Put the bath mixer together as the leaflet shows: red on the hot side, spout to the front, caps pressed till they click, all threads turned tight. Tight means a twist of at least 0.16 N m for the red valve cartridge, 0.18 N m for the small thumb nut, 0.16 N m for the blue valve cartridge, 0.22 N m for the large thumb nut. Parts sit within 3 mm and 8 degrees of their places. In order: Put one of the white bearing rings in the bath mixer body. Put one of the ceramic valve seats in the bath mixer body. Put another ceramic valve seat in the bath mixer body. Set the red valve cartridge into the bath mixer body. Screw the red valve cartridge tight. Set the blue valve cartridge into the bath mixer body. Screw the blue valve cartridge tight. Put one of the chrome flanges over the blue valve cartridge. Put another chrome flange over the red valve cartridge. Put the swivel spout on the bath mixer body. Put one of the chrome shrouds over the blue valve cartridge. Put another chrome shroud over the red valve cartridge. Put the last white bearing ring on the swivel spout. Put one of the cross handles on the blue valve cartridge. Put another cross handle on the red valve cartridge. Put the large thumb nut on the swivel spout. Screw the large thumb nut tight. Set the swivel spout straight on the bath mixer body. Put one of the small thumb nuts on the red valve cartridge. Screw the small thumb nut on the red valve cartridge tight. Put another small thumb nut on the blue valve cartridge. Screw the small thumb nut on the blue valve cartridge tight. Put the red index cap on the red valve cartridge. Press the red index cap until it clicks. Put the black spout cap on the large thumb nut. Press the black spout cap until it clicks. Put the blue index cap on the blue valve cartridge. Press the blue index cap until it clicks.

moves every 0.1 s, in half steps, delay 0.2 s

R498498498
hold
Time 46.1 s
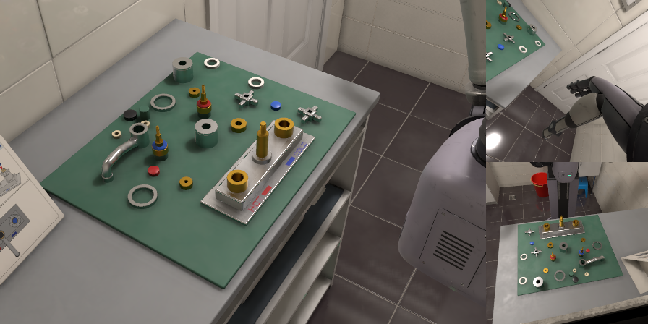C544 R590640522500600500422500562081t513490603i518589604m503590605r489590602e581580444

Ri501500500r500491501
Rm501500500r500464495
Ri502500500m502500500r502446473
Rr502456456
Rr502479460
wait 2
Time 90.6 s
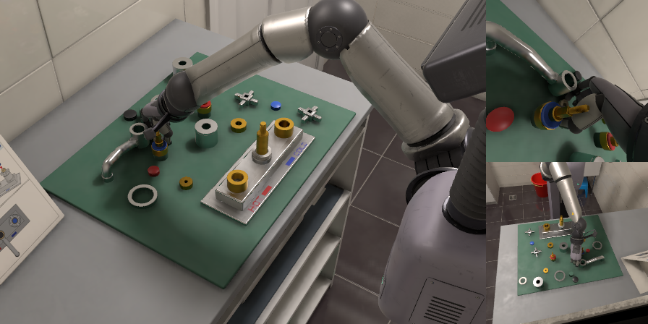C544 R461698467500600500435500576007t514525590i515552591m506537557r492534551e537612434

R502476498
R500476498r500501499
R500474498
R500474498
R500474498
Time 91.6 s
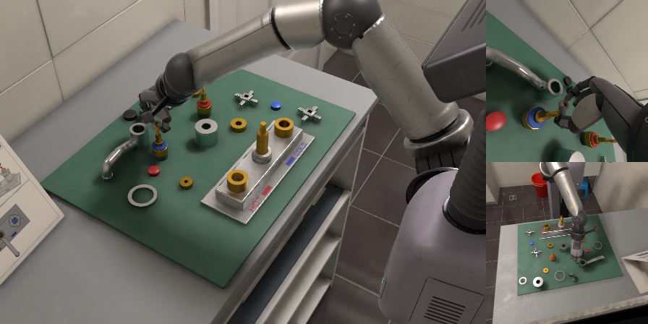C544 R461690467500600500435500576007t514525590i515552591m506537556r492535549e541609435

Re502502509
R500500498e508506527
Re516514547
Re521522560
R500498498e524530565
Re526538567
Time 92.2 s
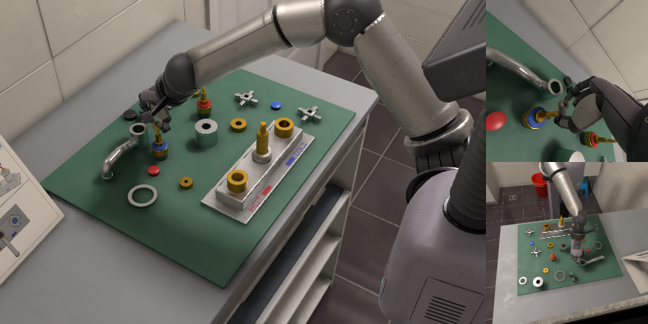C544 R461690467500600500435500576007t514525590i515552591m506537556r492535549e543611441

Re524544565
Re522550565
Re519554560
R511490498500498500500e525542551
R527478498500496500500e539516538
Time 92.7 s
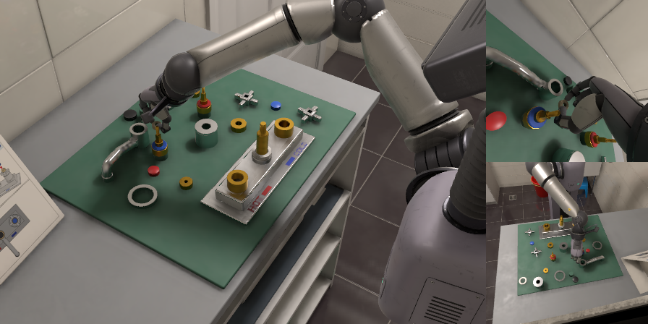C544 R461690467500600500435500576007t514525590i515552591m506537556r492535549e548621455

R556468496500492500500e562492533
R587468495500488500500e590482537
R610472494500486500500e613488542
R623478493500484500500t501504499i501496499e628500543
R627480492500484500500t501505498i501495498m500501499r500501499e635528547
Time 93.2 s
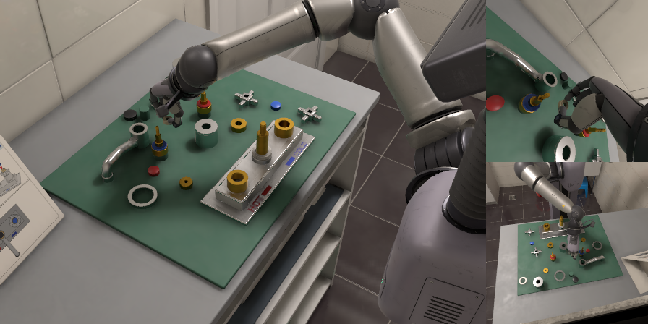C544 R474685467500600500431500572007t514525590i515552591m506537556r492535549e563621463

R627480492500484500500t501506498m500501498r500501498e640550544
R627482492498484498500t501507497i501494497e640584544
R627482490498484498500m500500498e633624538
R623484489498482498500t501508497i501493497r500500499e619654527
R619484492500484498500
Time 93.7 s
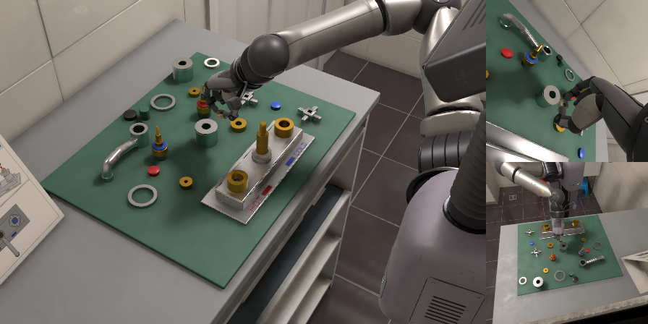C544 R499681466499600500424499565007t515525591i515552592m506538554r492536548e593634473

R606490495500486498500e581642494
R585500497500490498500e557614482
R558506497e541572483
R529506498e517538489
Rt500507497i501494498e509508496
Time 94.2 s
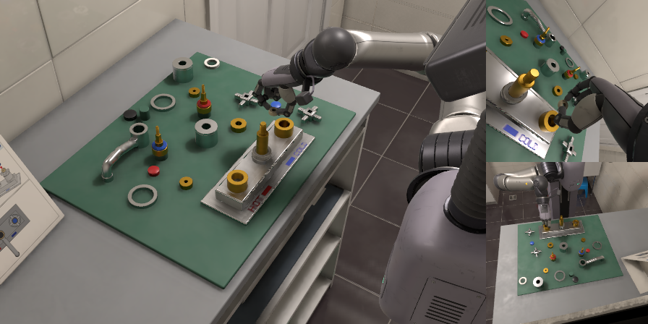C544 R522679465499600500417499556007t515525591i515551592m506538553r492536547e610663472

R500502498500498498500t500504498i501497499
Rm500500501r500500501
hold
Ri500497498m500500502r500499502
hold
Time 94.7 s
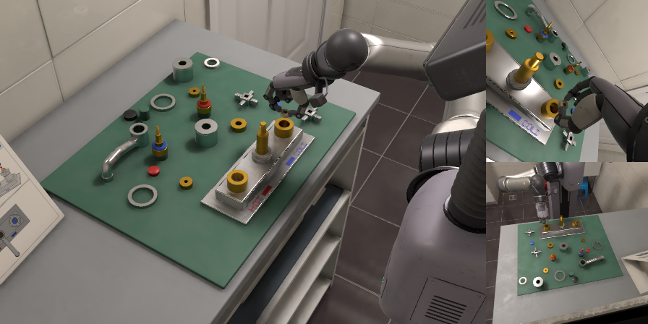C544 R524680465500600500417500555007t514525591i515552592m506538554r492536548e611664472

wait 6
R498498500
hold
hold
R498500498
hold
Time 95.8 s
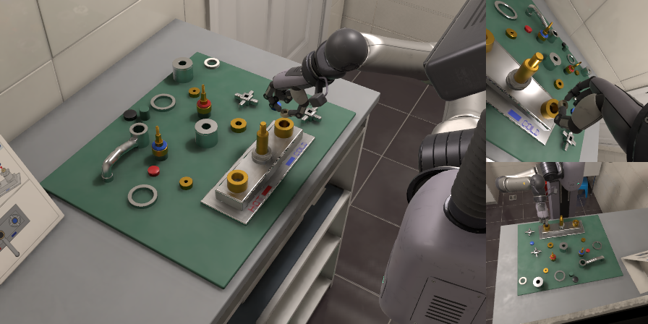C544 R524680465500600500417500555007t514525591i515552592m506538555r492535549e611664472

hold
R498510498
R498518500
R498528500
R500530500
R500526498
R498520498
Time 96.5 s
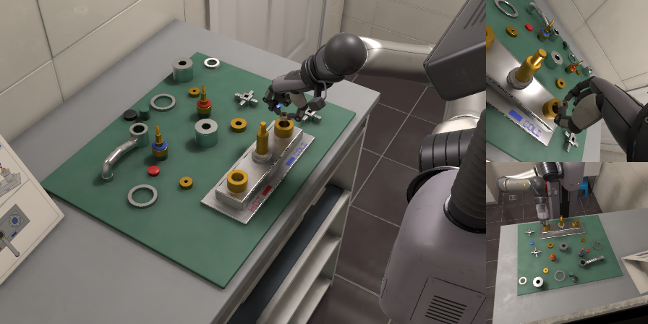C544 R523684465500600500417500555007t514525591i515552592m506538555r492535549e612665471

R498512498
hold
Ri501496499
Rt501505498i501496498m500500499r500501499
Rt501506498i501495498
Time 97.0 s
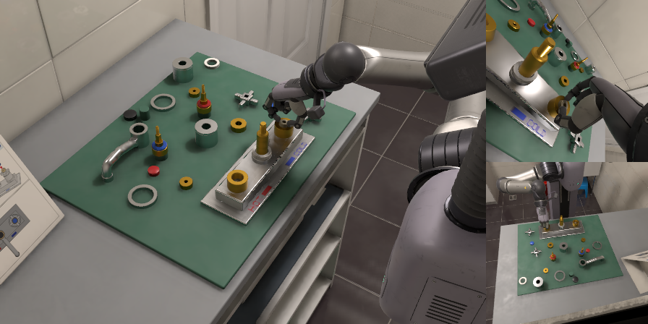C544 R524687465500600500417500555007t514525591i515552592m506538555r492535549e613667471

Rt502507497i501494497m500500498
Rr500500499
Rt502508497i501493497
hold
hold
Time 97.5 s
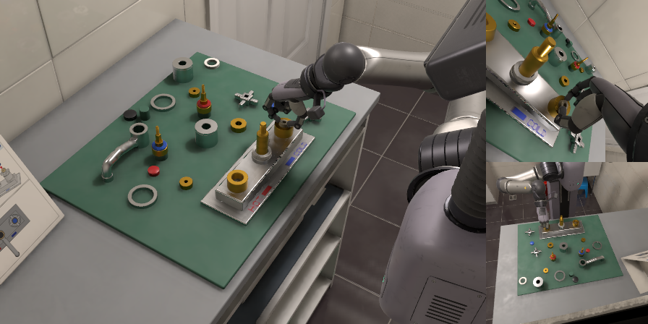C544 R524687465500600500417500555007t514525591i515552592m506538553r492536548e613667471

R498500498503500497500
R498500498505500495500
R497500497510500492500
R497500495514500491500
R497500495517500488500
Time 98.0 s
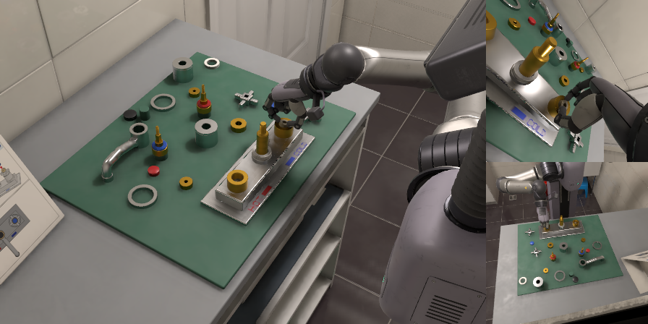C544 R524687465503600504417500555007t514525591i515552592m506538553r492536547e612665471

R497500495519500488500
R497500495519500488500
R497500495519500488500
R499500496517500489500
R499500496512500491500
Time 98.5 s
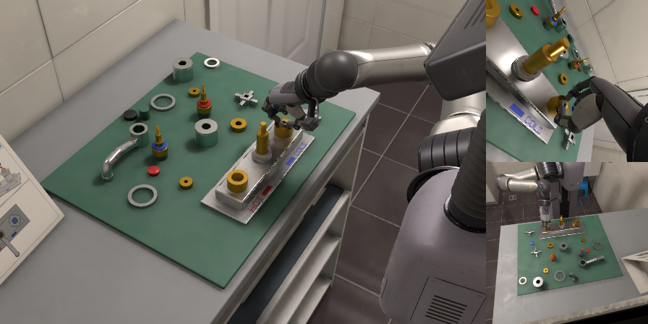C544 R524687465511598517417500555007t515525591i515552592m506538553r492536547e607658474

hold
R498498498t500506497i501494497
Rt500504498i501496498
Rt500503498i501497498m500500501
Rr500500501
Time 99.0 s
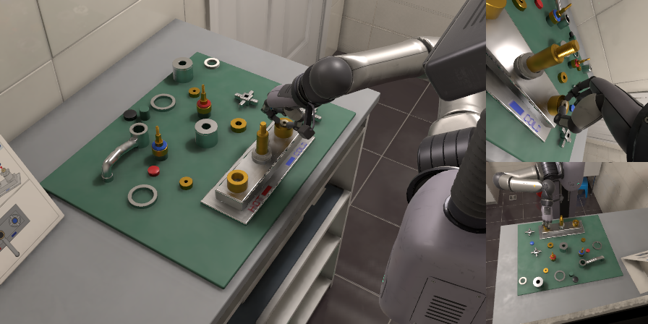C544 R524687465514597521417500555007t515525591i515552592m506538553r492536547e605655474

Ri500497499m500500502
hold
Rt500502499i500498499
Rt500501500i501499500m500500499
Rt500499500i500501499
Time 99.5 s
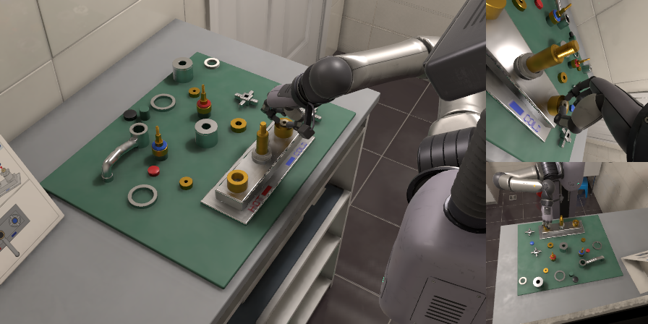C544 R524687465514597521417500555007t515525590i515552592m506538555r492536548e605654474

Rt500497500i500502500
Rt500496500i500504500
Rt499495500i499507500m500499503r500499503
Rm500499506r500499504
Rm500499506r500499505
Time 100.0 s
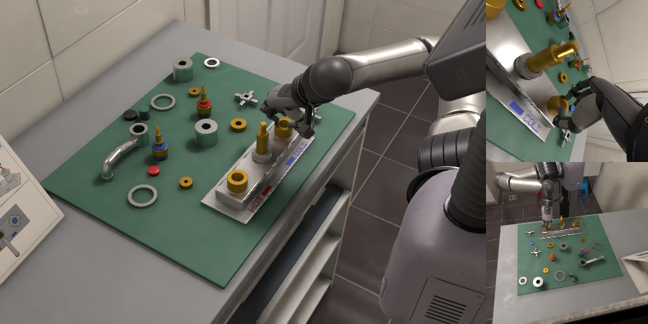C544 R524687465514597521417500555014t514520590i515557592m506537555r492535550e605654474

R498496500m500500505r500499504
R493478503500496500500r500499503
R482460508498492502500m500500502
R456454523493480505500r500500501
R429462539488468506500
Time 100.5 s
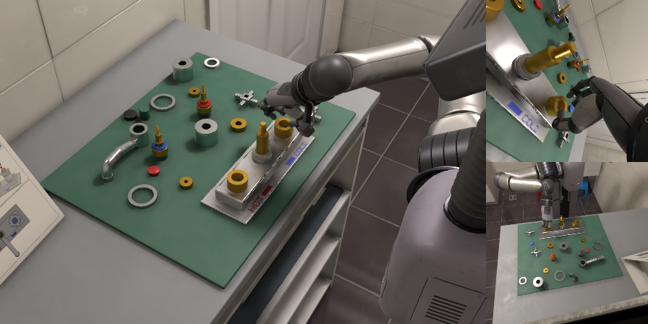C544 R523684465514597521416500554016t514519590i514560591m506536561r492534555e605653475

R408472553486458507500
R398478559484454509500
R394482560482452508500
R394482562480452508500
R396484560480454506500
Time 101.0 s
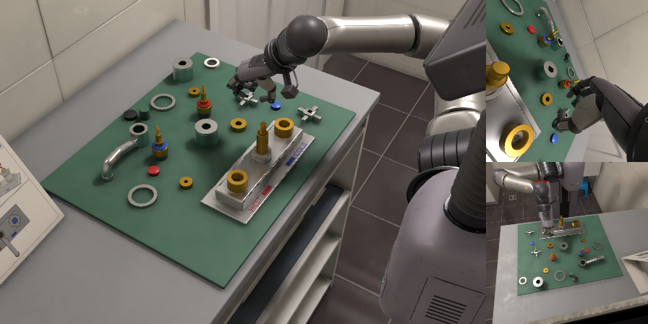C544 R504678476505599513404501527016t514519590i514560591m506536562r492534555e598645475

R403488556483458504500
R420498543487466503500
R442510530491474504500
R468512515
hold
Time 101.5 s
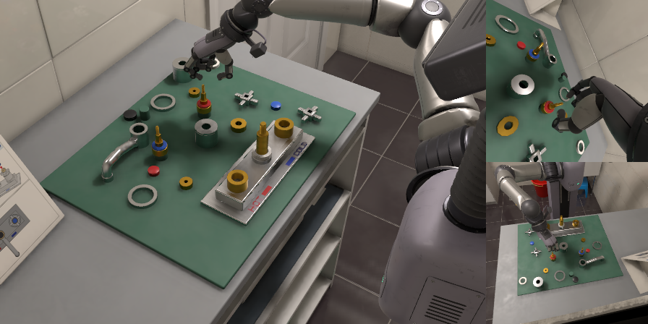C544 R484677487501600500400501497016t514519590i514560591m506536562r492534555e581636474

hold
R500498498
R500498498500500500500
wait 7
Rt500499501i500501502m500500501
Rt501495507i500507508m499501510
Rt501485513i501518513m498508527
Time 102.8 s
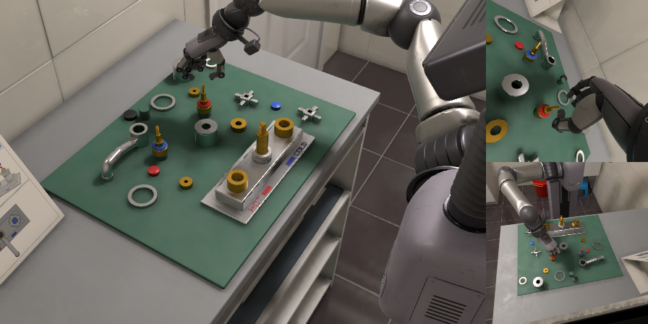C544 R483677487500600500400500496017t514519591i514560593m506536563r492534555e579636474

Rt501476512i503525510m499532539
Rt500475506i505521504m500551532
Rt498484501i505511500m501540516
Rm502525503
Ri502501500m501510500
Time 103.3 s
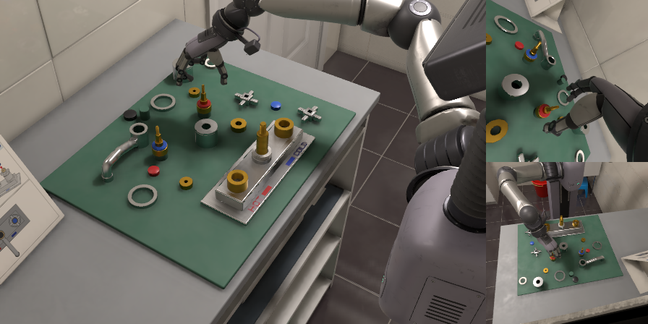C544 R483677487500600500400500496080t514491604i518588604m504579606r492534555e579636474

hold
Rt500508501i500488501m500489500
Rt500511501i500486501m500489499
Rt500514500i500487500m500490499
Rt500512500i500491500m500490500
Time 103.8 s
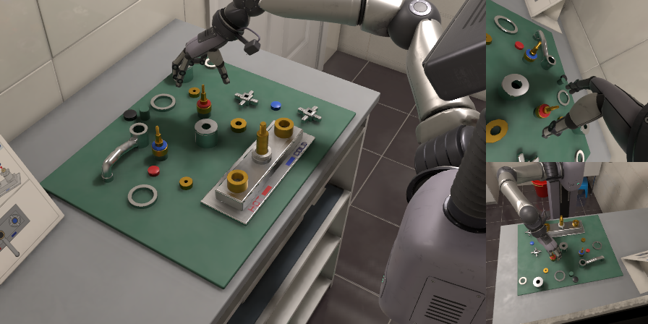C544 R483677487500600500400500496070t513496605i520579606m505580606r492534555e579636474

Rt499505500i500495500m500495500
Rt499505500i500496500m500495500
Rt500504500i500499500m500499500
Rt501509500i500497500m500498500r500500499
Rt500502500i500498500r500500501
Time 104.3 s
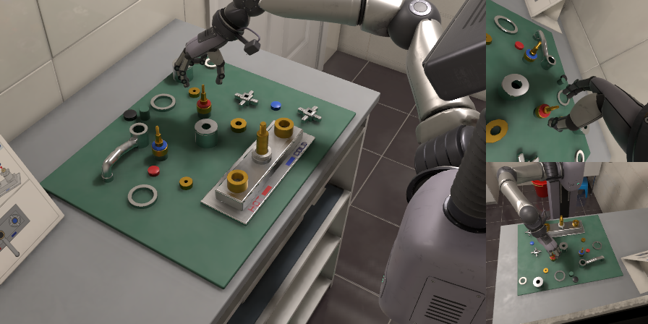C544 R483677487500600500400500496050t512508604i520570605m505571605r492534555e579636474

Rt500499500i500499500
R502508498i500501500r500500501
R502524498
R502540498
R500550498
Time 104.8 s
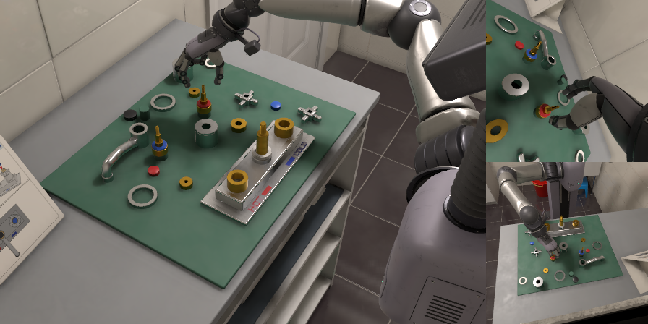C544 R484680487500600500400500496048t513509604i520569605m505570605r492534556e579637474

R500554498
R502554498
R500546498
R500536498
R500522498
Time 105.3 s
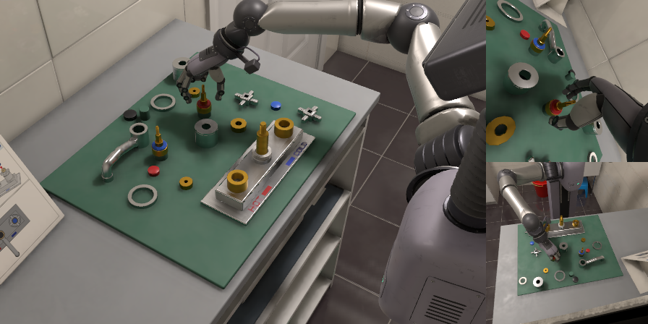C544 R484691487500600500400500496048t513509604i520569605m505570605r492534556e579640475

hold
hold
hold
Rt500504500i500496500m500496500
Rt500512500i500488500m500488500
Rt500512500i500488500m500488500
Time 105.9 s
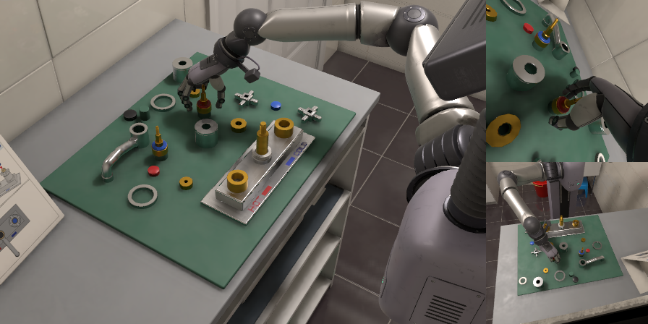C544 R484693487500600500400500496047t513510604i520569605m505569605r492534556e579641475

Rt500511500i500489500m500489500
Rt500504499i500497499m500498499r500500499
Rt501511497i499495498m500496498r500500497
Rt502519494i499492497m500493496
Rt502520494i499491498m500492497
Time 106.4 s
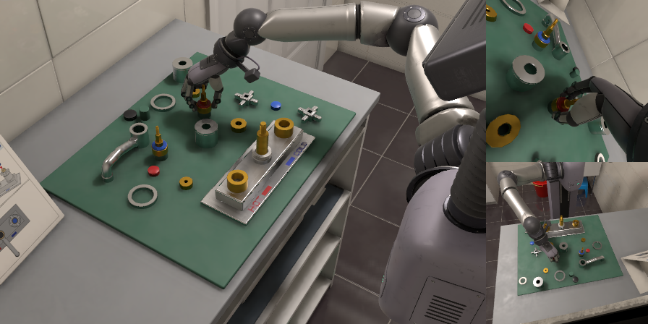C544 R484693487500600500400500496026t513520604i520558605m505559605r492534554e579641475

Rt502519494i499489497m500490497r500500498
R500490498r500500498
R500482498r500500498e502504500
R500468498r500500498
R500460498
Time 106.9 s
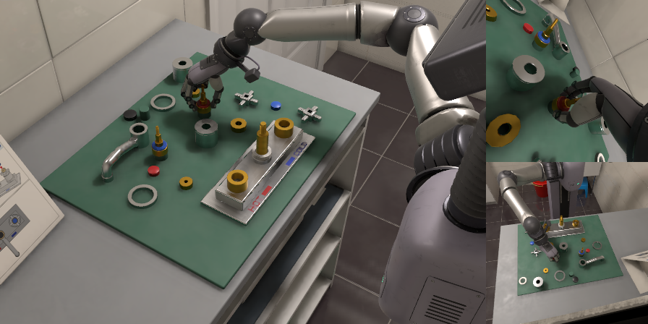C544 R484692487500600500400500496024t513521604i521558605m505558605r492534551e579640475

R498452498r500500498
R499452496
R501464496r500501498
hold
hold
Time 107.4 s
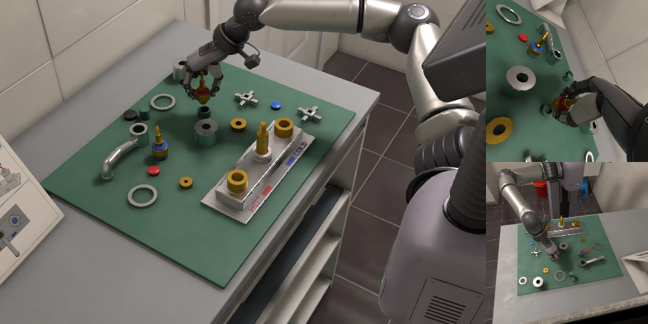C544 R484683487500600500400500496024t513521604i521558605m505558605r492535548e579639475

hold
Rr500501499
R501498494500496500500
R507492479500482500500
R512484456500464500500
R521478427500442500500
R529478402500424500500
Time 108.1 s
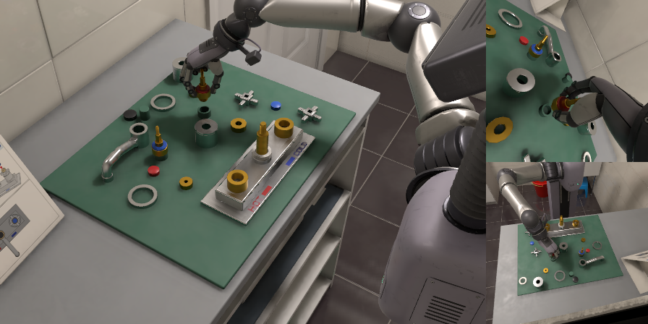C544 R484683486500600500400500490024t513521604i521558605m505558605r492536547e580639475

R534480389500412500500
R535480383500406500500
R535478381500404500500
R535478381500404500500e470498497
R535480381500404500500
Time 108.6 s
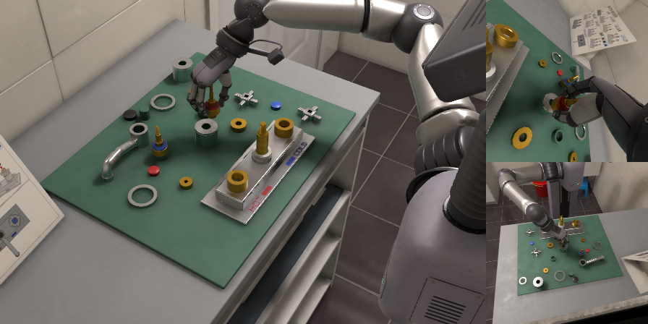C544 R490679465500600500423500437024t513521604i521558605m505558605r492536547e580639475

R537480381498404498500
R537482383498406498500
R533484391498412498500
R527494410500428500500
R519502435500446500500
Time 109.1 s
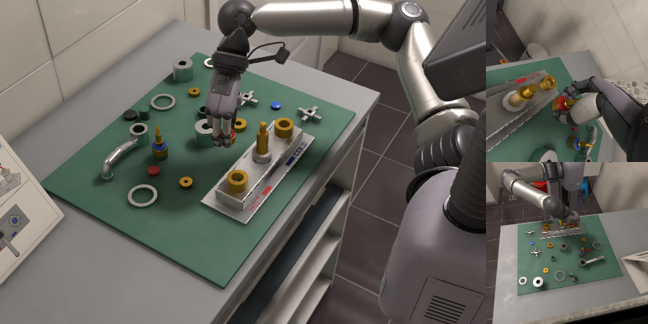C544 R498675440500600500483500402024t513521604i521558605m505558605r492536547e570636473

R513506462500470500500
hold
hold
hold
hold
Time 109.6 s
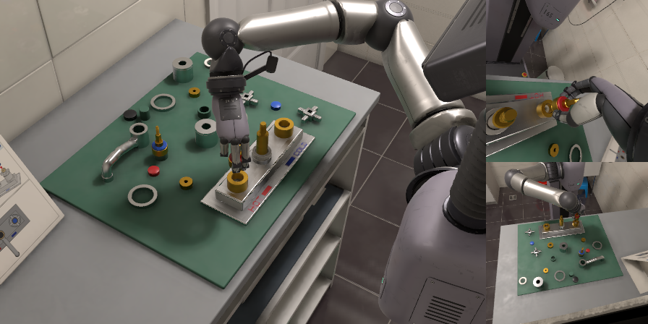C544 R501675429500600500513500401024t513521604i521558605m505558605r492536547e566635471

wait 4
R499510496
R499522496
R499530496500498500500
R500528498
R500524498
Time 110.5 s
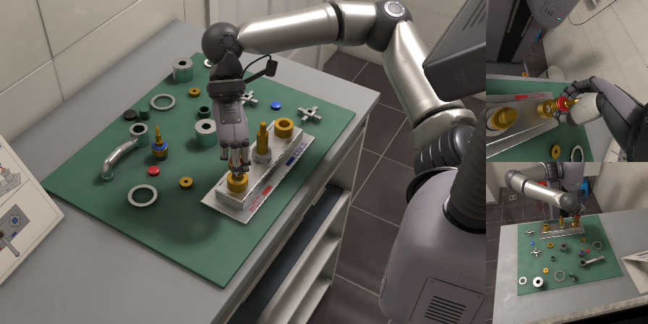C544 R501678429500600500513500401024t513521604i521558605m505558605r492536547e566636471

R500522498
R500514498
hold
hold
hold
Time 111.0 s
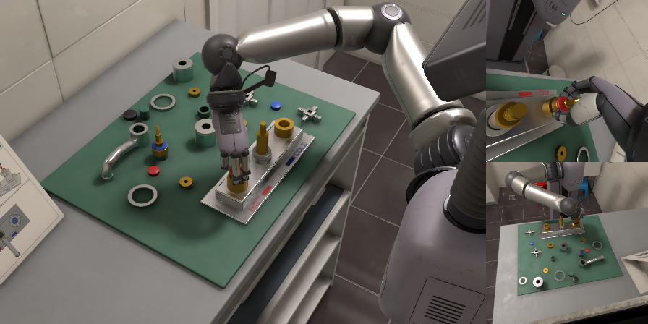C544 R501682429500600500514500401024t513521604i521558605m505558605r492536547e565637472

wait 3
R500500498500518498500
R500500498500538498500
R500500498500576500500e562512518
R500500498500606500500
R502500498500626500500
R502500498500632500500
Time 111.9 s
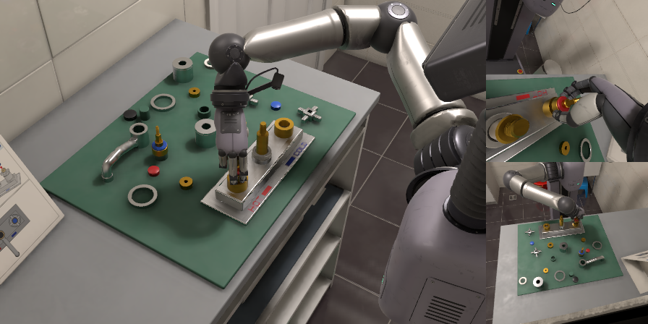C544 R501682429500600500486500401024t513521604i521558605m505558605r492536547e574638474

R500500498500632502500
R500500498500628502500
R501500496500626502500e522484495
R501500496500624500500
R501500496500626500500
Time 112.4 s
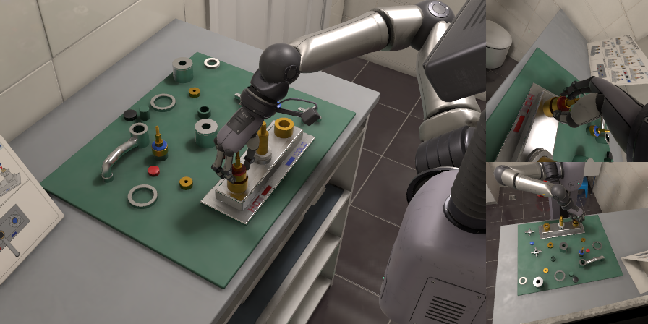C544 R501682429501600500411501455024t512521604i521558605m505558605r492536547e587636474

R500500498500630500500
R500500498502634500500
R500500498502636500500
R500500498504638501500e388420425
R500500498502638500500
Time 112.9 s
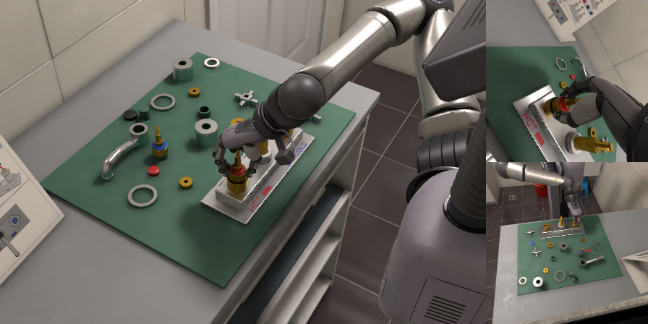C544 R501682429501600499412501547024t512521604i521558605m505558605r492536547e575621467

R498500498502632498500
R498500498502622498500t504519495i497489498e413474433
R501500496502592498500
R501500496502552500500
hold
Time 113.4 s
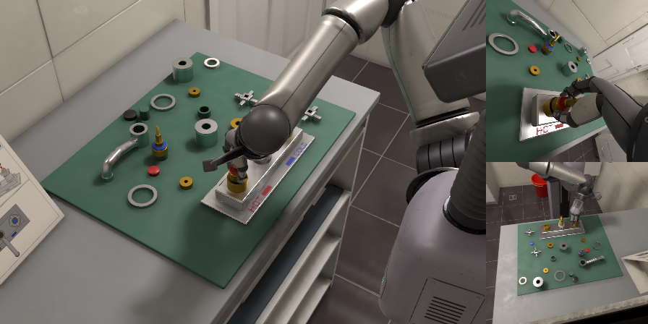C544 R501682429500600500490501599024t513521604i520558605m505558605r492536547e555612452

hold
hold
Rt501514496i499492498m500493498
R500500500500494500500t500504499i500497499m500498499
R500500500500486500500t500499500i500501500m500501500
R500500500500470500500t500498500i500502500m500502500
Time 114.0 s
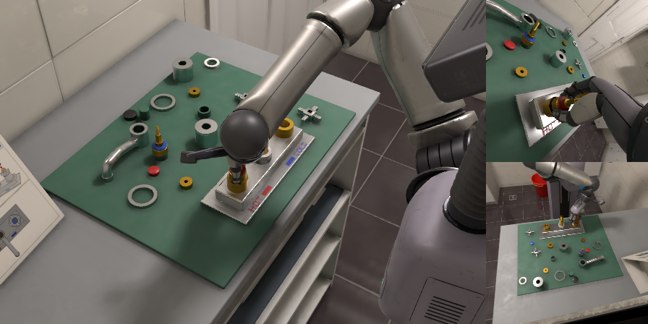C544 R501682429500600500504500600025t514521604i520559606m505558605r492536547e553612451

R498500498500434500500t500497500i499504500m500504500e539510536
R498500498498398500500t500496500i500505500m500505500
R500498498500372500500t499493500i500507500m500507500r500499504
R502498498500364500500i500504500m500504500r500498505e606556582
R502498498500362500500r500498506
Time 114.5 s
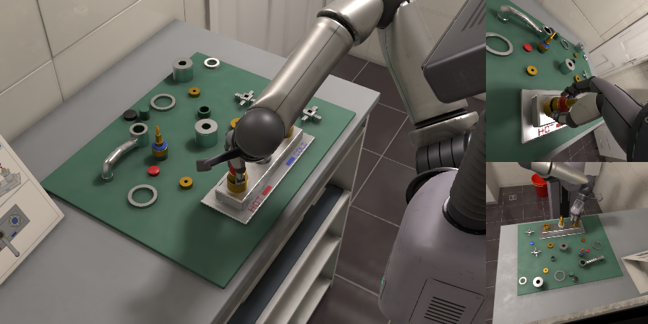C544 R501682429501600499453501588036t514515604i520564606m505564605r492536548e563614459

R500498498500364500500t499499500r500499504
R500498500500364502500r500500503
R500498498500366502500r500500502
R498498500500372502500
R498498500500376502500e519552517
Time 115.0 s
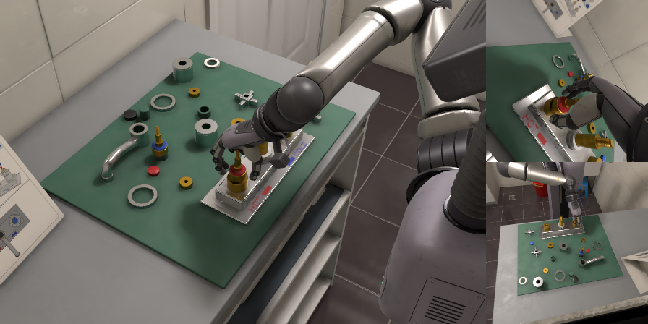C544 R501682429501600500401501516042t513512604i520566606m505566605r492534554e585631473

R498498500500378502500
R498500500500376502500
R498500500500374502500
R498498498500368502500
R499498496498364500500e406498489
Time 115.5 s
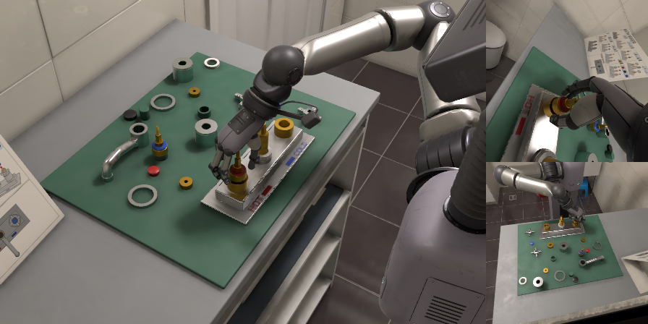C544 R501682429501600500428501431042t513512604i520566606m505566605r492534555e583638475

R499498496498362500500
R499498496498360500500
R499498496500362502500
R501498496500366502500e401498459
R500500498500374500500
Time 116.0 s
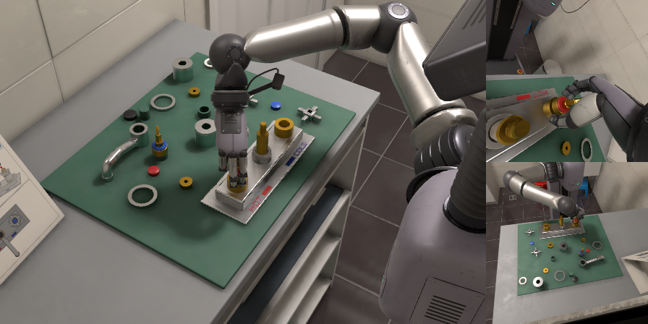C544 R501682429500600500531500405042t513512604i520566606m505566605r492534555e561637470

R500500498500400500500
R500498498500440500500
R500498498502474500500
hold
hold
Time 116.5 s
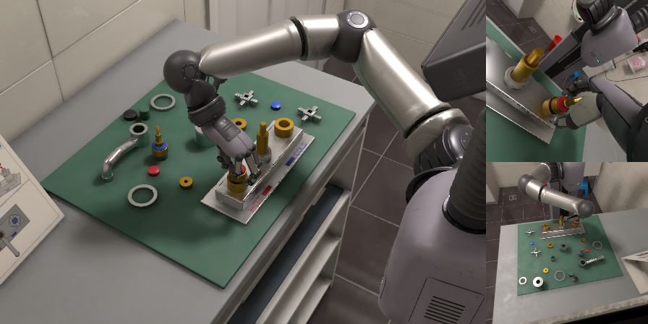C544 R501682429500600499582499442042t513512604i520566606m505566605r492534555e549636464

hold
R500498498500502500500t500508500i500492500m500493500
Rt500504500i500495500m500496500
R502498498500504500500t500507499i500497499
Rt500502500i500496500m500498500
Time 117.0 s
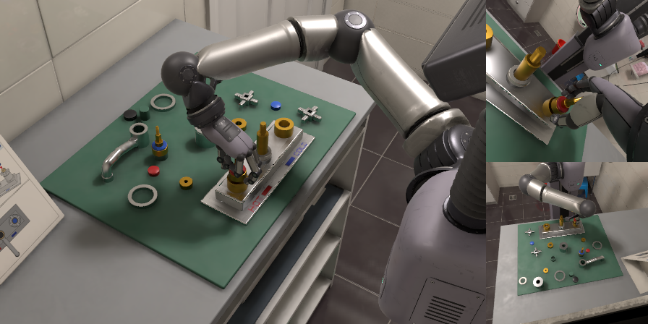C544 R501682429500600500582500443032t513516604i520561606m505562605r492534555e549636464

R500500498500504500500t500503500i500495500m500496500
R500500498500504500500t500498500m500496500
Rt500498500i500499500m500496500
R500500498500506500500t500502500i500498500m500499500
R498498498500514500500t501511499i500494499m500497499r500500499
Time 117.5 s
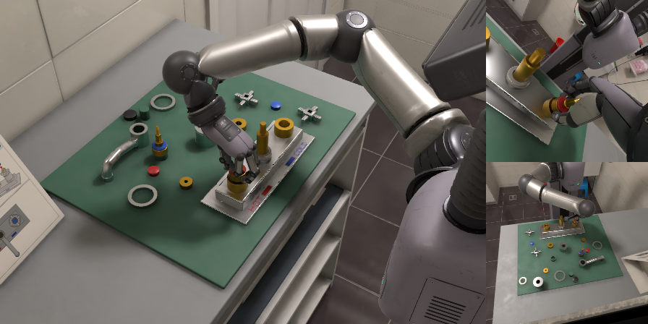C544 R501682429500600500581500441029t513517604i520558606m505559605r492534555e549636464

R498498498500528500500t501518496i499491497m500494497r500500497
R500498498502562500500t501514497i499492498m500494498
R500500498502596500500t501514497i498490498m500492498
R500498498500622500500r500500498e587508542
R500498498500630500500t502515496i498490497r500500498
